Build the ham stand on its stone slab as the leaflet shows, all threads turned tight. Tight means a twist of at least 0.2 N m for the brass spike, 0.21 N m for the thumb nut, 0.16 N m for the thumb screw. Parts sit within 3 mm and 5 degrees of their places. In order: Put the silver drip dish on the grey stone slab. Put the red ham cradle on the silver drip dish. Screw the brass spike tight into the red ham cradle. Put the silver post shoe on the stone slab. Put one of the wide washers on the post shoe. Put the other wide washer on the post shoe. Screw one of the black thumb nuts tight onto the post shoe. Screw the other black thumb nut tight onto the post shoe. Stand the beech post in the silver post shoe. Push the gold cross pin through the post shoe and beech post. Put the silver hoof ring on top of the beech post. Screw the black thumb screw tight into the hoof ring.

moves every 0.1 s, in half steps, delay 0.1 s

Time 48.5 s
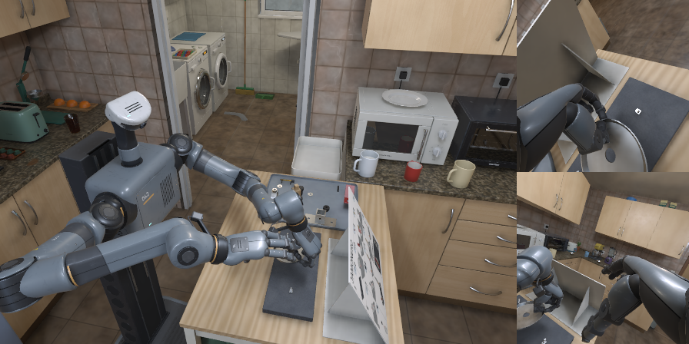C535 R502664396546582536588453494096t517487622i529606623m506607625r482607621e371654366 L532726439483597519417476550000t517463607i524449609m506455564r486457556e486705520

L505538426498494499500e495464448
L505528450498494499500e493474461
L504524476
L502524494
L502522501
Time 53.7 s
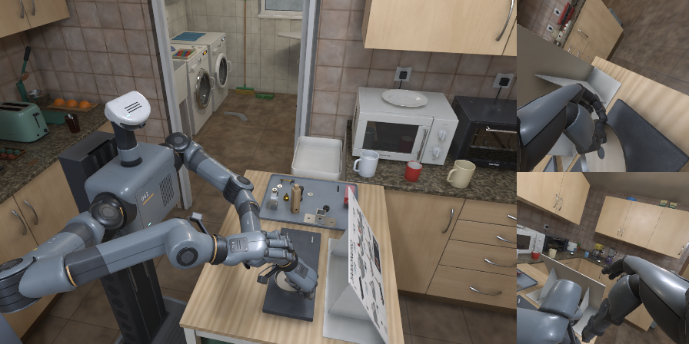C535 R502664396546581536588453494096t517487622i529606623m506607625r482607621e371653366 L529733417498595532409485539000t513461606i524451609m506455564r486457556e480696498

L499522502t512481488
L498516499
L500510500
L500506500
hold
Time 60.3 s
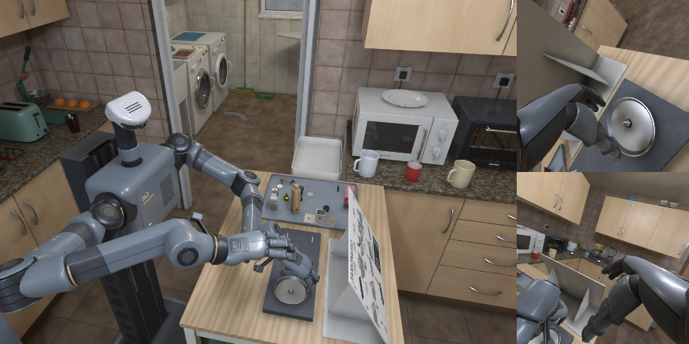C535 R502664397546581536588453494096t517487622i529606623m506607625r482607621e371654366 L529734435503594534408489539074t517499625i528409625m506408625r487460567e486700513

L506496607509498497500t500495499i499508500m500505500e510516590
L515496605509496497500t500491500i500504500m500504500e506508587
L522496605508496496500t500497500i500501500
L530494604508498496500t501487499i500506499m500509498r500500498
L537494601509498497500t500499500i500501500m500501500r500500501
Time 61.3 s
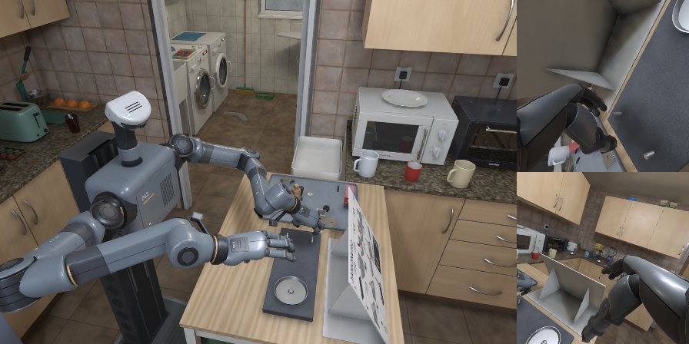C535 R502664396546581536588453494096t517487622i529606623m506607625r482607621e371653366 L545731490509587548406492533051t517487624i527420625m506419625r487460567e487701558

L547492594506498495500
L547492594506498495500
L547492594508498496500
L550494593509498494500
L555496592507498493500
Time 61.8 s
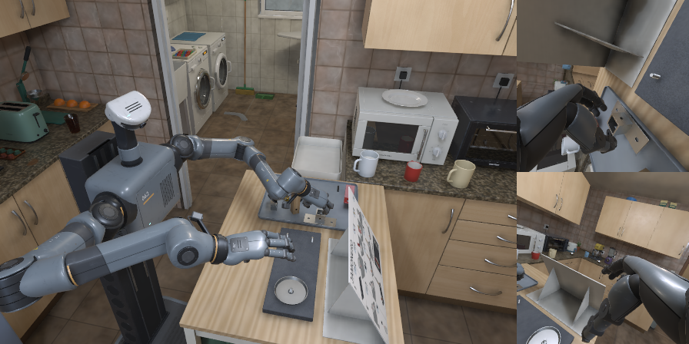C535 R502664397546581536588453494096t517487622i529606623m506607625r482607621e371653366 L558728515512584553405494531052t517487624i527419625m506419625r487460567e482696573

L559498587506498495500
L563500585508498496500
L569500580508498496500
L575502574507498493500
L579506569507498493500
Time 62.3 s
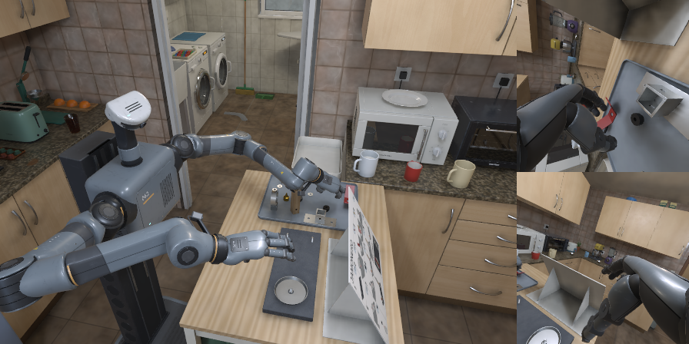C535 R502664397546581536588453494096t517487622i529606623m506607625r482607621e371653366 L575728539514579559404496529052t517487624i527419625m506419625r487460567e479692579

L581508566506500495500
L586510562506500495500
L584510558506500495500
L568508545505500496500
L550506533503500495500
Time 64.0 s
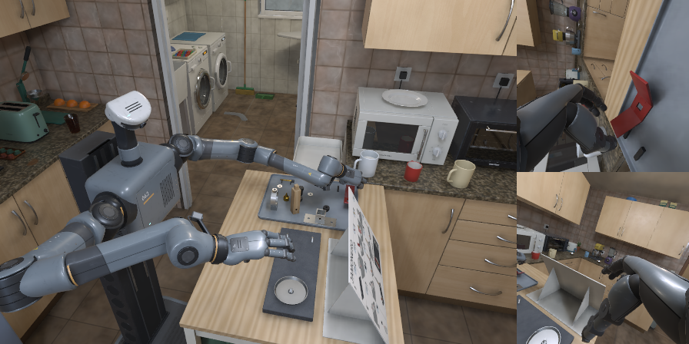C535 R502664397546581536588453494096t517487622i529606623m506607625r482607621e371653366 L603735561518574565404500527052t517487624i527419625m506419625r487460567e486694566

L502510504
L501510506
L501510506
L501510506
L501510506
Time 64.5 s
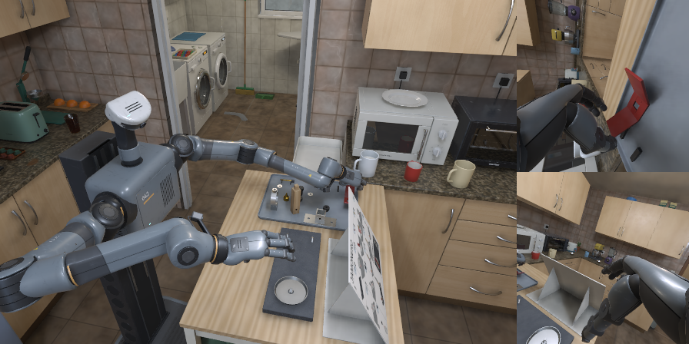C535 R502664397546581536588453494096t517487622i529606623m506607625r482607621e371653366 L603738562518574565404500527052t517487624i527419625m506419625r487460567e486695566

L501510506
L502510504
L500510503
L500510503
L502510504502498501500
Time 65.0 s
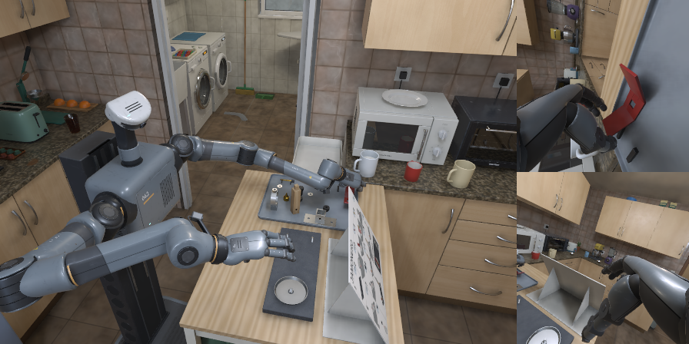C535 R502664397546581536588453494096t517487622i529606623m506607625r482607621e371653366 L603741563518574565404500527052t517487624i527419625m506419625r487460567e486696565

L502510504
L500508503500500500500
L499510504
L501510506
L501510506
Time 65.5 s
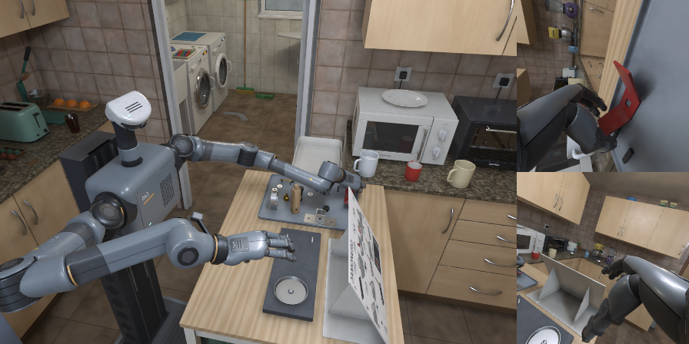C535 R502664396546581536588453494096t517487622i529606623m506607625r482607621e371653366 L604744564517574565404499527052t517487624i527419625m506419625r487460567e486697564

L500506503
hold
hold
Lt500498500i500502500m500502500
Lt500495500i500505500m500505500
Lm500505500
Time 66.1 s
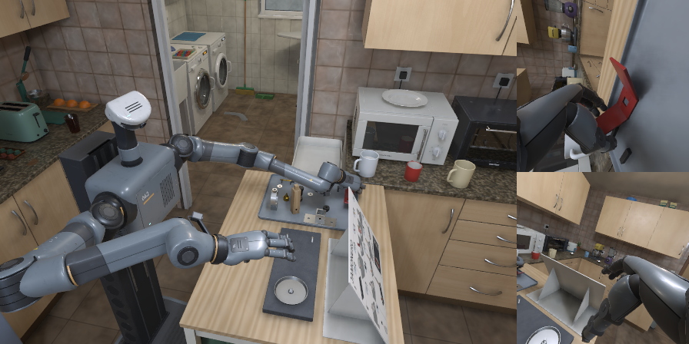C535 R502664397546581536588453494096t517487622i529606623m506607625r482607621e371653366 L604745565517574565404499527051t517487624i527420625m506420625r487460567e486698563

Lt500496500i500505500m500505500
Lt500496500i499505500m500505500
Lt500496500i499505500m500505500
Lt500496500i499506500m500505500
Lt500495499i500503499m500502499
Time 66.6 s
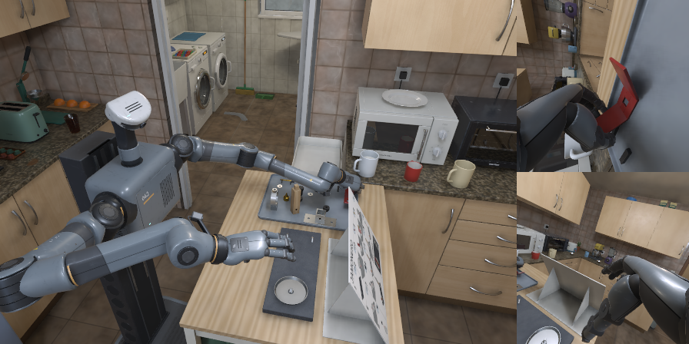C535 R502664397546581536588453494096t517487622i529606623m506607625r482607621e371653366 L604745565517574565404499527038t517481624i526427625m506427625r487460567e486698563

Lt501483496i499507498m500507497r500500497
Lt502471492i499512497m500512496
Lt503469490i499515496m500514495r500500497
Lt502479493i499516496m500512496r500500497
Lt501489497i499516496m500508498r500500497
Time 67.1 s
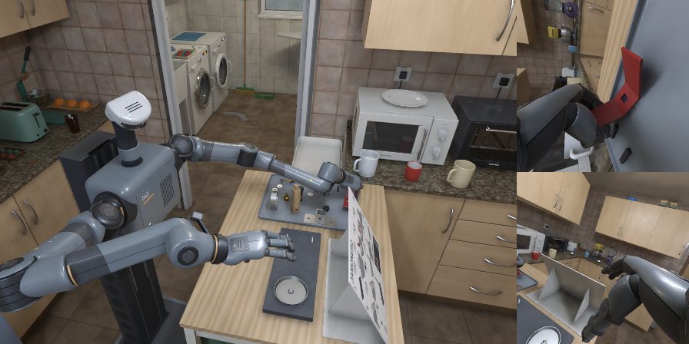C535 R502664397546582536588453494096t517487622i529606623m506607625r482607621e371653366 L604745565517574565404499526008t518461619i525435623m506439621r487460564e486698563

Lt500494499r500500497
Lt501491498i499510498m500504500r500500497
Lt502487496m500504500
Lt503484494i499510498m500504500r500499497
Lt503482493i499511497m500504499
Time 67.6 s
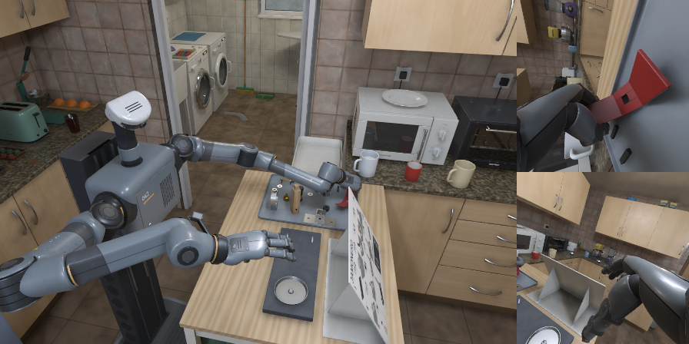C535 R502664397546582536588453494096t517487622i529606623m506607625r482607621e371653366 L604745565517574565404499526000t516460620i524444622m506449619r487460559e486698563

L500496500
L498492499t503483494i499510497m500504499r500499499
L494486501t503482492m500506498
L491482503i499511496r500499499e494488523
L492486504t504481491m500508497
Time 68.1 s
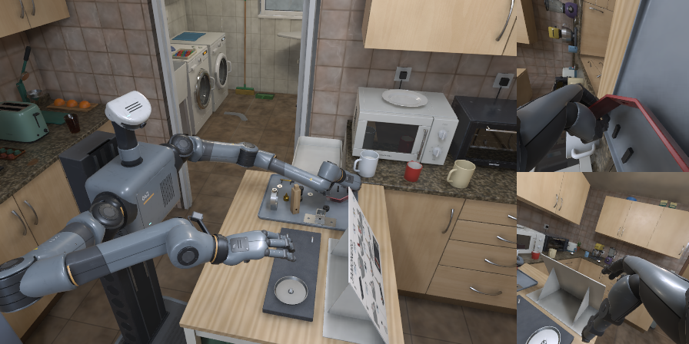C535 R502664397546582536588453494096t517487622i529606623m506607625r482607621e371653366 L604744565517574565404499527000t517455620i524447623m506449621r487458557e486697564

Li499512495r500499500
L498500499t500504504i500501502m500499504r500502510
hold
Lt500502502i500502500
Lt501490497i499508497m500505498r500500501
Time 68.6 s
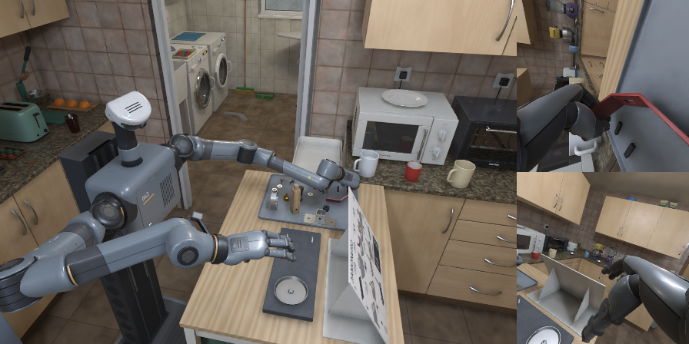C535 R502664397546582536588453494096t517487622i529606623m506607625r482607621e371654366 L603742565517574565404499527000t517458623i524446625m506449624r487460564e486696567

L500502500494500501500t503479492i499512495m500510495r500500497
L501508498485500504500t504470485i499517492m500514491
L504512498479500505500m500513492r500500497
L504512498477500506500r500500497
L503510500477500506500
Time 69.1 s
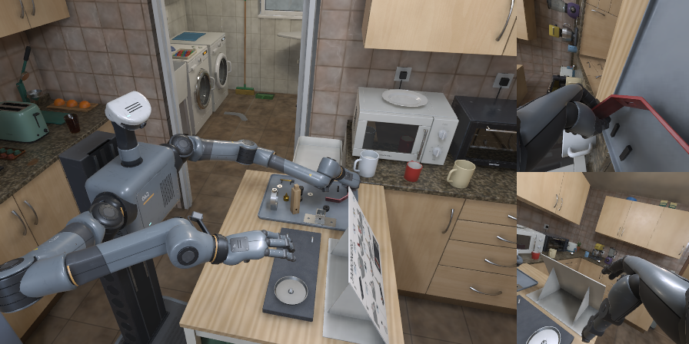C535 R502664397546581536588453494096t517487622i529606623m506607625r482607621e371654366 L603744565515580558404499527000t516454622i524448625m506452623r487460563e486696566

L503510500478500507500r500500497
L503510500478500507500
L502512497478500504500t504476487i499516493r500499498
L502510497483500503500t502488495i499508497m500506497r500500499
L500504500t500501500i500500499m500500501r500500501
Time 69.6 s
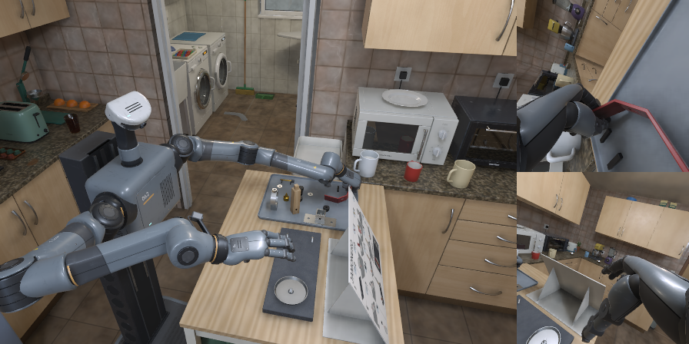C535 R502664397546581536588453494096t517487622i529606623m506607625r482607621e371654366 L604748564511591540404500527000t516454622i524448625m506452623r487459559e487695564

Lt500501500i500499500m500499500
Lt500504500i500496500m500494500r500500504
Lt500510501i501490501m500488500r500501505
Lt500513501i501489501m500487501r500500505
Li501493500r500500504
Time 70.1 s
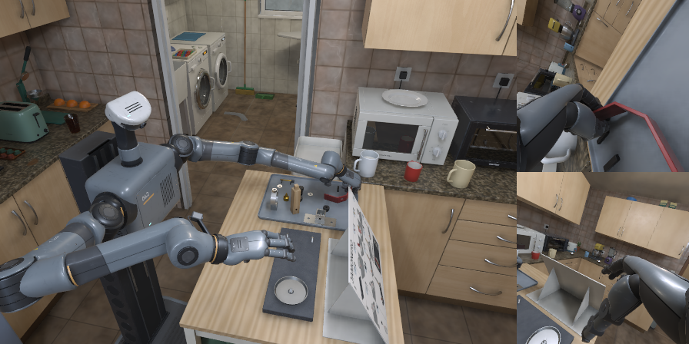C535 R502664397546582536588453494096t517487622i529606623m506607625r482607621e371654366 L604748564510592537404499527000t517460623i524442625m506445624r487460562e487695563

Lt500506500i500498499m500495500
Lm500498500
hold
hold
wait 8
R492480480503490509500 Lt500502500i500498500m500499500
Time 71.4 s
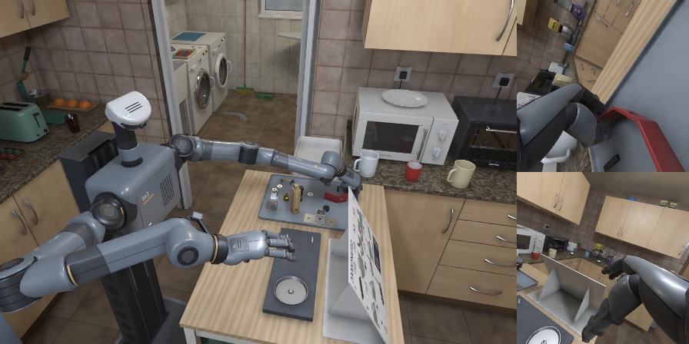C535 R502664397546581536588453494096t517487622i529606623m506607625r482607621e371654366 L604748564510592537404499527019t517471623i525436625m506435625r487460566e487695563

R482462463508478520500 L500494500
R474462460510472524500 L500460500500502500500m500499500
R474478460509470526500 L500418500501506498500
R474492460509470526500 L497408500502516494500
R474502460507470525500 L493424500504526491500
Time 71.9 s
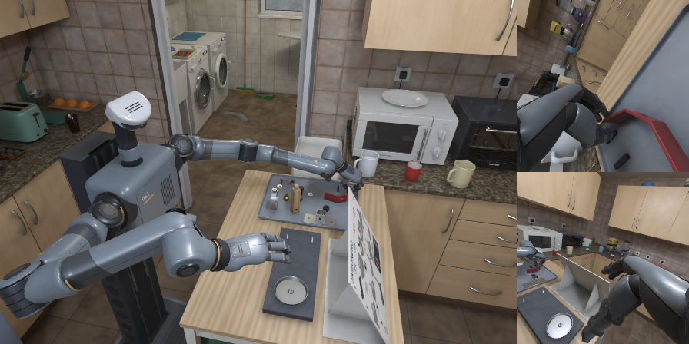C535 R497658389524585547594468509096t517487622i529606623m506607625r482607621e378656364 L604740564511592537404500529022t517472623i525434625m506434625r487460566e487692566

R474508460507470525500 L487454501505530489500
R476514461509472526500 L481478499504532488500
R477538460509472526500 L476492500504534488500e462490559
R477562460506472526500 L471498499504534488500
R477586462507474525500 L468500497505534489500
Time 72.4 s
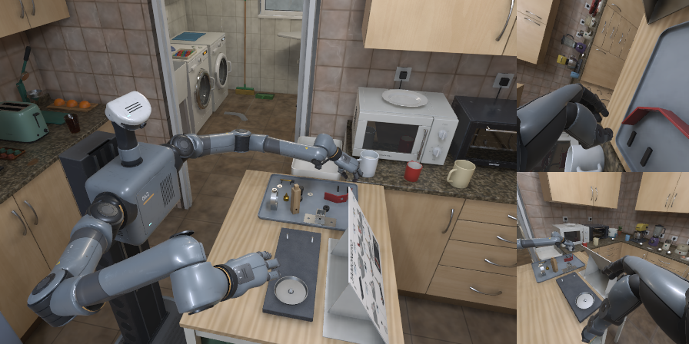C535 R489662378491582557594488533096t517487622i529606623m506607625r482607621e393662363 L601728564531588535416508554022t517472623i525434625m506434625r487460566e479689581

R480596466507478522500 L469502496506534487500
R488566479502486514500 L468504497505534486500
R496524492 L468504497504534488500
L468504500504534488500
R498498503 L469504503504534488500
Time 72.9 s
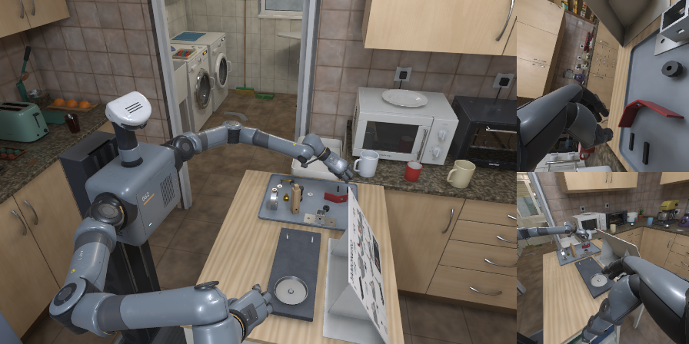C535 R484679371470576557588500547096t517487622i529606623m506607625r482607621e400668363 L593728562551582526439513578022t517472623i525434625m506434625r487460566e469685593

L468504500505534489500
L470504498505534489500
L470506498505534489500
L470506498505534486500
L471504499505536486500
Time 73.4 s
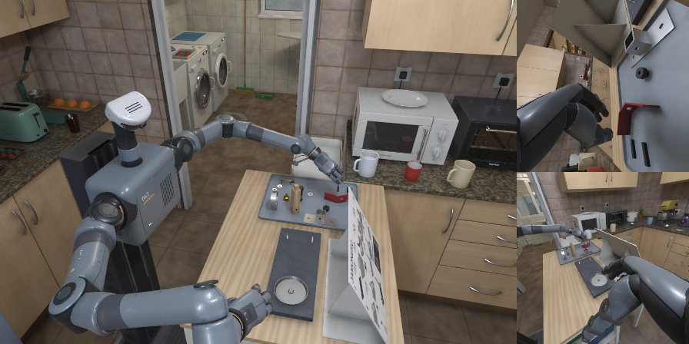C535 R484679371470577557588500547096t517487622i529606623m506607625r482607621e400668363 L585729562566574511468514594022t517472623i525434625m506434625r487460566e462682599

L471504499505536489500
L471502499506534487500
L473502501506534487500
L474504499506534487500e494526498
L474504499505534486500e497520498
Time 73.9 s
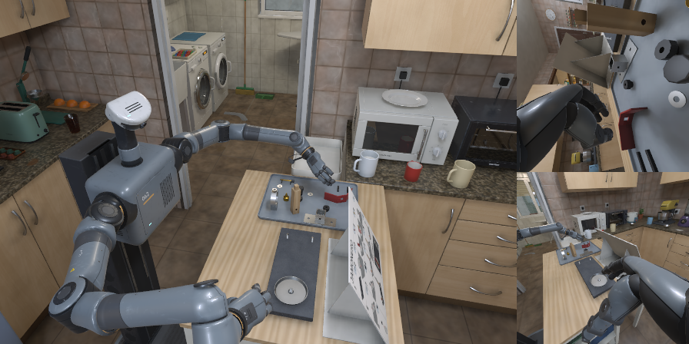C535 R484679371470577557588500547096t517487622i529606623m506607625r482607621e400668363 L577729561576565491502511599022t517472623i525434625m506434625r487460566e457689601

L476506500505534486500
L477508501506534487500
L484512501506534487500
L489516502505534489500
L494516501504528491500
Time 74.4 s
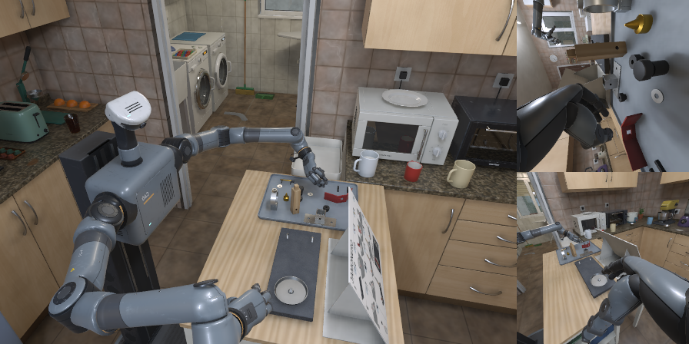C535 R484679371470577557588500547096t517487622i529606623m506607625r482607621e400668363 L571731560577556470534504594022t517472623i525434625m506434625r487460566e457696599

L500516500505520493500
L504518498503512495500
L508520496
L508518496
L505512496
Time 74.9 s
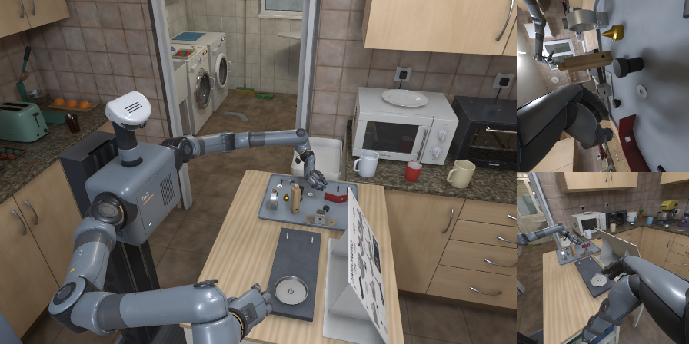C535 R484679371470577557588500547096t517487622i529606623m506607625r482607621e400668363 L571736559574552458549499587022t517472623i525434625m506434625r487460566e463700594

L504506498
L503502500
hold
hold
L508518496499500502500
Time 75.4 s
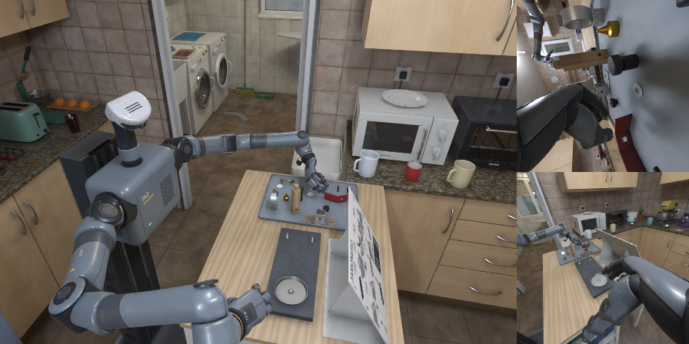C535 R484679371470577557588500547096t517487622i529606623m506607625r482607621e400668363 L572738559574553459549499587022t517472623i525434625m506434625r487460566e464700592

L516536491499502502500
L518544488
L518540488
L513528492502500501500
L508516496
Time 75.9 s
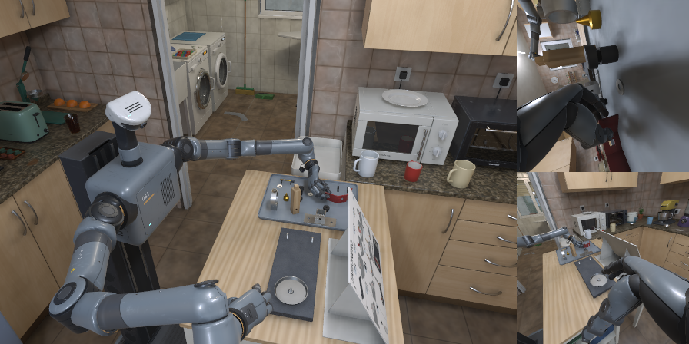C535 R484679371470577557588500547096t517487622i529606623m506607625r482607621e400668363 L576747556573553457550500587022t517472623i525434625m506434625r487460566e469704586

L502506497500500500500
hold
hold
Lt500497500i500503500m500503500
Lt500495500i500505500m500505500
Li500505500m500505500
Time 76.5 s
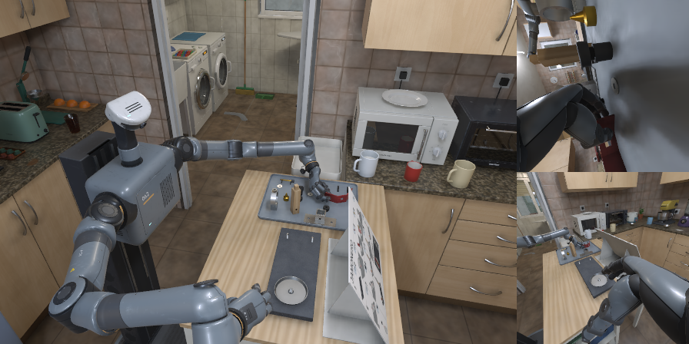C535 R484679371470577557588500547096t517487622i529606623m506607625r482607621e400668363 L577748555573553458550500587019t517471623i525435625m506436625r487460566e471704584

Lt500496500i499505500m500506500
Lt500496500i499505500m500506500
Lt500496500i499506500m500506500
Lt500496500i499506500m500506500
Lt500496500i499506499
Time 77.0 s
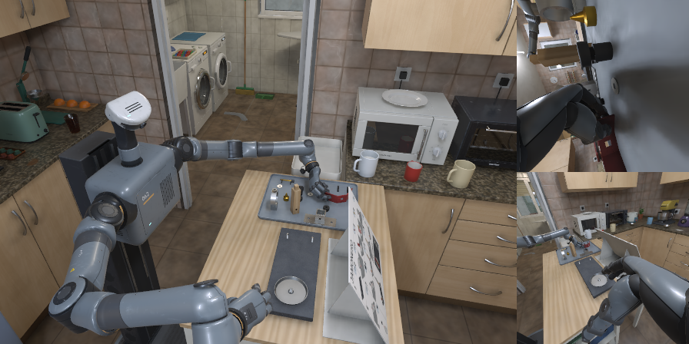C535 R484679371470577557588500547096t517487622i529606623m506607625r482607621e400668363 L577748555573553458550500587004t517465623i524443625m506445625r487460566e471704584

Lt500499500i500503499m500501499
Lt501489496i500505497m500506496r500500499
Lt503478491i499510496m500511494r500500497
L500500500t504470486i499514494m500514492
Lt504472487m500514492r500500497
Li499515494m500515492r500500497
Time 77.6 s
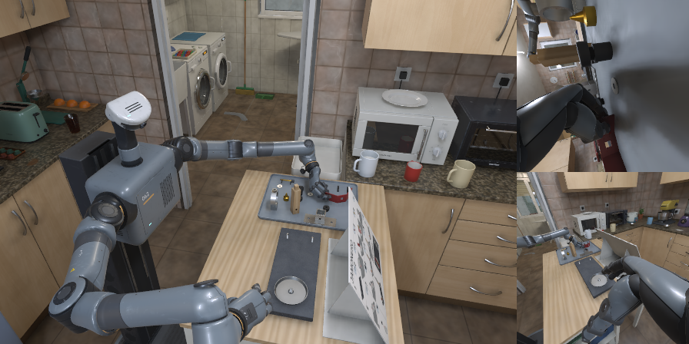C535 R484679371470577557588500547096t517487622i529606623m506607625r482607621e400668363 L577748556573553458550500587000t516462623i524447624m506447624r487460563e471704584

L500496500
L500492500i499515493r500500497
L500484500
L500480500t505472486m500514492r500499497e499486509
L500474500
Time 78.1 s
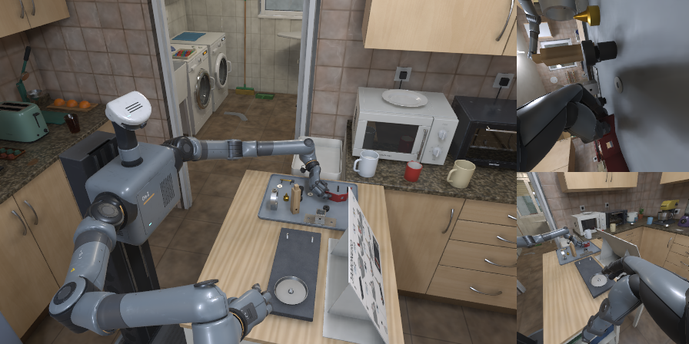C535 R484679371470577557588500547096t517487622i529606623m506607625r482607621e400668363 L577746555573554458550500587000t517462623i524447624m506448624r487460559e471704584

L499472502
L499476502t504472487m500513492r500499499
L500484500
hold
hold
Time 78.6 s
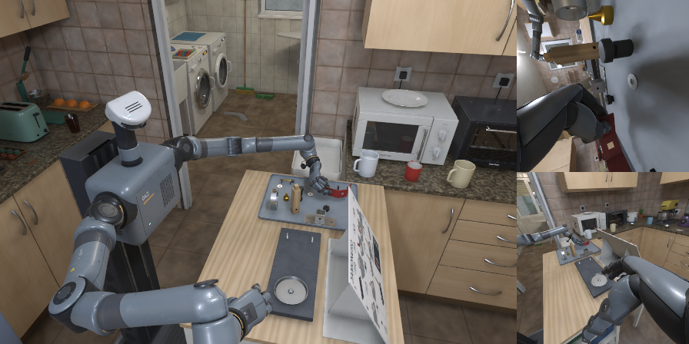C535 R484679371470577557588500547096t517487622i529606623m506607625r482607621e400668363 L577741556573554458550500587000t517462623i524447625m506448624r487458557e470701586

hold
L494486491t504470485i499517492m500514492r500499499
L490472483t504469484m500514491
L486460478506502499500
L485452473514502498500
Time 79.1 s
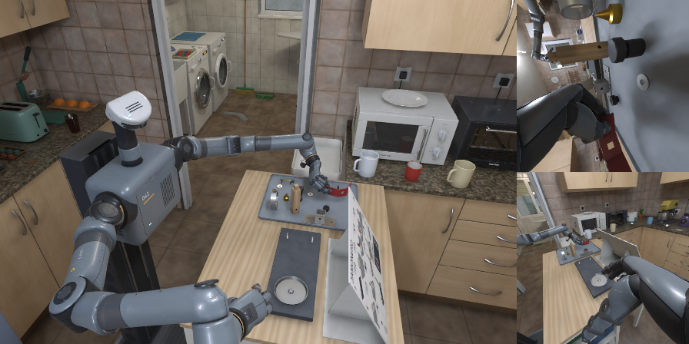C535 R484679371470577557588500547096t517487622i529606623m506607625r482607621e400668363 L576737553573554458550500587000t517461623i524447624m506448624r486457556e468700588

L478442458518504498500
L470436445520504499500e481456531
L466434437521504498500e486450527
L462436435522504496500e491450520
L459444433524504497500e495450514
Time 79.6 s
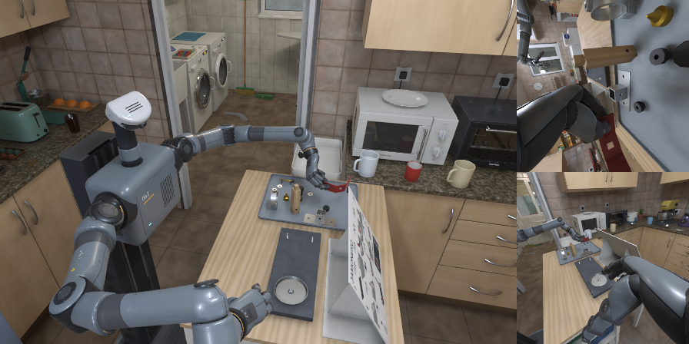C535 R484679371470577557588500547096t517487622i529606623m506607625r482607621e400668363 L569722540573560466553483583000t517461623i524447625m506448624r486457556e464691596

L457450429526504498500e500452507
L454458426526506498500e508460499
L450464424526506498500
L446474423527506497500
L444482422527506497500
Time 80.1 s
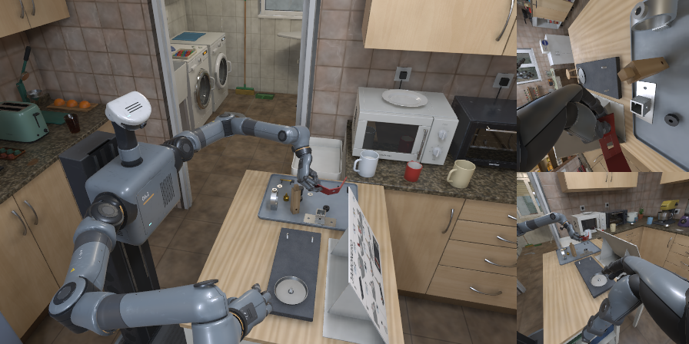C535 R484679371470577557588500547096t517487622i529606623m506607625r482607621e400668363 L557710521573565478555463575000t517461623i524447624m506448624r486457556e464679597

L442492423528506498500
L442496423528506498500
L442498423528504498500
L442498423528504498500
L440498422528506498500
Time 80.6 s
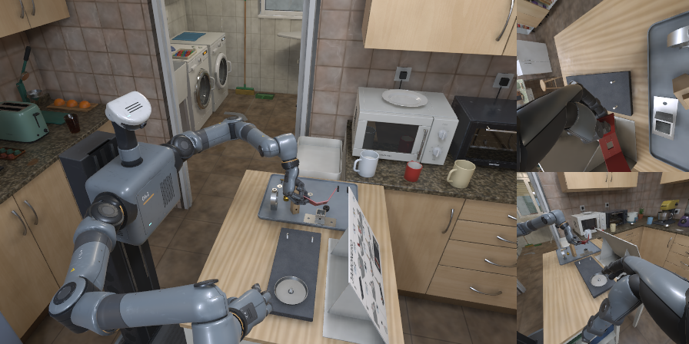C535 R484679371470577557588500547096t517487622i529606623m506607625r482607621e400668363 L541709501573568493557444559000t517461623i524447624m506448624r486457556e473679589

L440498422527506497500
L440498422527504497500
L442498423528504498500
L442500423528506498500
L444504420528506498500
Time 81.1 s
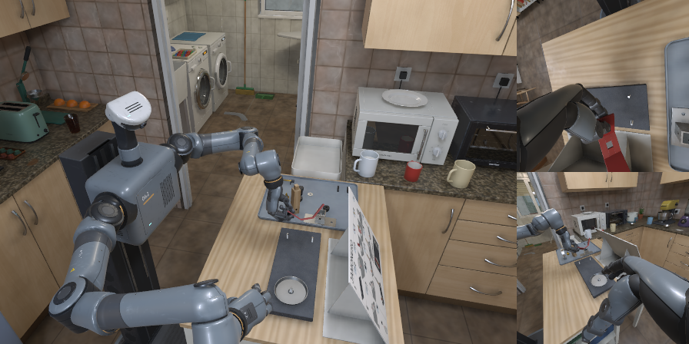C535 R484679371470577556588500547096t517487622i529606623m506607625r482607621e400668363 L525709480575566508558429540000t517461623i524447624m506448624r486457556e488681569

L451510417528504498500e534474387
L457516414528504498500e526454386
Re497494500 L465522414527506499500e512448384
L473530413527506499500e502452382
L482534414526504498500e490460378
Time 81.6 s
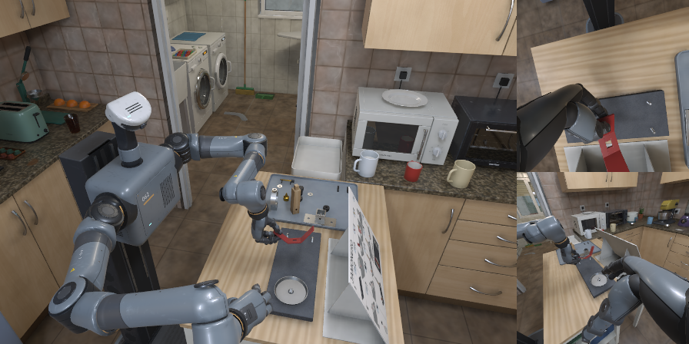C535 R484679371470577557588500547096t517487622i529606623m506607625r482607621e400668363 L513713458576561522559421516000t517461623i524447624m506448624r486457556e496673538

L486540415526504498500e478480378
L492542414526506498500e466488374
L495542419524506497500e456498382
L497536434517504497500e456512401
L498528454511504498500e465520434
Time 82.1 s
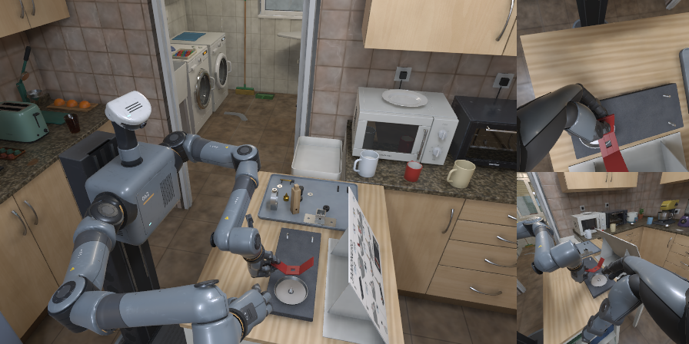C535 R484679371470577557588500547096t517487622i529606623m506607625r482607621e399667363 L511723435579552533557418494000t517461623i524447624m506448624r486457556e488667504

L500522478504504501500e480514466
L501524496
L502520501
L500514500
L497512500
